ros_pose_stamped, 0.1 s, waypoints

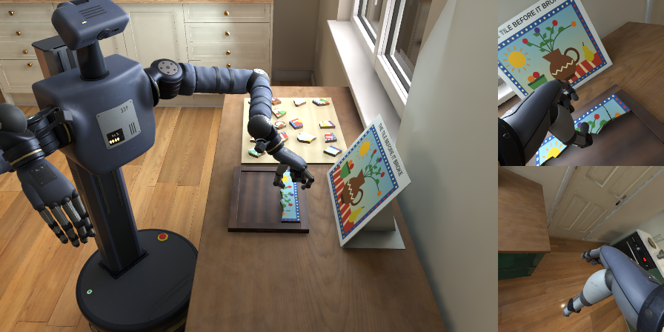R 420 -321 312, 0 0 -100, 100 0 0, 96, tips 15 -12 123, 21 106 124, 4 106 125, -13 107 122, -28 104 102. L 560 277 71, 17 -17 -97, -87 -49 -6, 31, tips 16 -15 108, 16 -79 108, 6 -44 72, -10 -40 64, -22 -40 56. Base. Camera 1071 -532 891, -51 60 -61, 77 64 -1
right_pose: {position: {x: 0.4204, y: -0.3207, z: 0.3124}, orientation: {x: -0.707, y: -0.707, z: 0.000, w: 0.001}}
right_gripper: {position: 0.0960}
right_thumb: {thumb_x: 0.0150, thumb_y: -0.0120, thumb_z: 0.1231}
right_index: {index_x: 0.0211, index_y: 0.1056, index_z: 0.1242}
right_middle: {middle_x: 0.0040, middle_y: 0.1063, middle_z: 0.1253}
right_ring: {ring_x: -0.0125, ring_y: 0.1067, ring_z: 0.1216}
right_little: {little_x: -0.0281, little_y: 0.1044, little_z: 0.1022}
left_pose: {position: {x: 0.5603, y: 0.2771, z: 0.0708}, orientation: {x: 0.856, y: -0.503, z: 0.115, w: 0.031}}
left_gripper: {position: 0.0309}
left_thumb: {thumb_x: 0.0158, thumb_y: -0.0154, thumb_z: 0.1075}
left_index: {index_x: 0.0158, index_y: -0.0786, index_z: 0.1082}
left_middle: {middle_x: 0.0064, middle_y: -0.0438, middle_z: 0.0722}
left_ring: {ring_x: -0.0098, ring_y: -0.0403, ring_z: 0.0643}
left_little: {little_x: -0.0218, little_y: -0.0397, little_z: 0.0556}
base: {forward: 0.0000, left: 0.0000, turn_left: 0.000}

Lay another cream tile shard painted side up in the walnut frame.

right_pose: {position: {x: 0.4199, y: -0.3197, z: 0.3130}, orientation: {x: -0.707, y: -0.707, z: 0.000, w: 0.000}}
left_pose: {position: {x: 0.5230, y: 0.3308, z: 0.0756}, orientation: {x: 0.854, y: -0.508, z: 0.112, w: 0.033}}
left_gripper: {position: 0.0313}
left_thumb: {thumb_x: 0.0157, thumb_y: -0.0152, thumb_z: 0.1075}
left_index: {index_x: 0.0158, index_y: -0.0787, index_z: 0.1082}
left_middle: {middle_x: 0.0064, middle_y: -0.0438, middle_z: 0.0742}
left_ring: {ring_x: -0.0098, ring_y: -0.0404, ring_z: 0.0663}
left_little: {little_x: -0.0208, little_y: -0.0379, little_z: 0.0579}
base: {forward: 0.0005, left: 0.0000, turn_left: -0.001}
